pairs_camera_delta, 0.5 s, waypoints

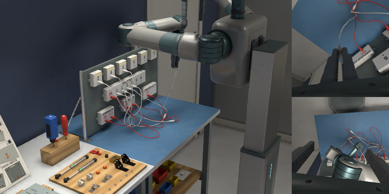R 244 -399 2112, 0 92 39, -71 27 -65, 128. L 162 -180 2291, -6 83 56, -95 13 -29, 11. Base. Camera 1909, -1 -92 -38

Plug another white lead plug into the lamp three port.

R: position x=+0 y=-1 z=+0 rotation rx=+0.1 ry=-0.1 rz=+0.1 | L: position x=-80 y=-48 z=+13 rotation rx=+0.1 ry=-33.6 rz=-13.6 grip=-10
